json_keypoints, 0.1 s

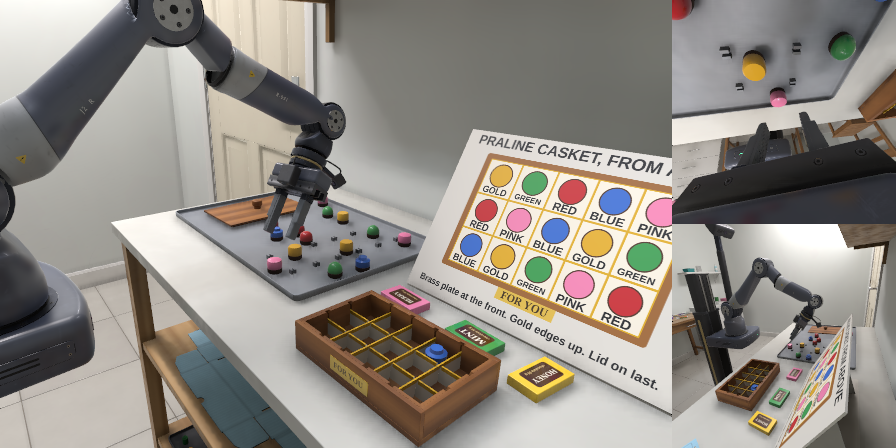R 501 -91 85, -57 -10 -82, 17 -99 1, 45. Base. Camera 9 -754 393, 65 68 -34, 72 -69 1
{"arm": {"points": [569.3, -78.7, 183.1, 495.7, -58.9, 84.9, 506.8, -123.2, 85.2]}, "base": [0.0, 0.0, 0.000]}

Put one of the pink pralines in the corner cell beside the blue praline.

{"arm": {"points": [568.7, -74.2, 175.3, 494.3, -54.0, 77.7, 505.4, -118.3, 77.8]}, "base": [0.1, 0.2, 0.000]}
